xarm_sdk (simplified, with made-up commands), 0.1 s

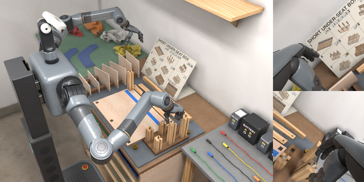R 499 -424 209, 0 0 -100, 100 1 0, 47, tips 17 15 123, 26 78 124, 6 78 125, -13 40 67. L 694 268 288, 0 1 -100, -100 10 0, 96, tips 17 13 122, 29 -106 123, 6 -107 125, -18 -107 121. Base. Camera -204 -1165 1196, 42 66 -62, 84 -54 1
right.set_servo_cartesian([498.9, -424.1, 209.3, 179.8, 0.0, 90.5])
right.set_gripper_position(414)
right.move_thumb(16.5, 14.9, 123.3)
right.move_index(26.4, 78.1, 124.5)
right.move_middle(5.6, 78.3, 124.6)
right.move_ring(-13.1, 40.2, 66.5)
left.set_servo_cartesian([694.4, 267.6, 288.5, 179.9, 0.3, -95.7])
left.set_gripper_position(850)
left.move_thumb(16.9, 12.7, 121.9)
left.move_index(29.1, -106.0, 123.5)
left.move_middle(5.6, -107.0, 124.6)
left.move_ring(-18.0, -107.0, 121.0)
base.move(0.0, 0.0, 0.0)

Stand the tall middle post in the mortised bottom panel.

right.set_servo_cartesian([498.4, -423.3, 207.4, 179.8, 0.1, 90.4])
right.move_thumb(16.6, 14.3, 123.3)
right.move_index(26.7, 78.5, 124.5)
right.move_middle(5.6, 78.7, 124.5)
right.move_ring(-13.3, 40.3, 66.0)
left.set_servo_cartesian([694.3, 267.8, 288.7, 179.9, 0.3, -95.7])
left.move_thumb(16.9, 12.7, 122.0)
left.move_middle(5.6, -106.9, 124.6)
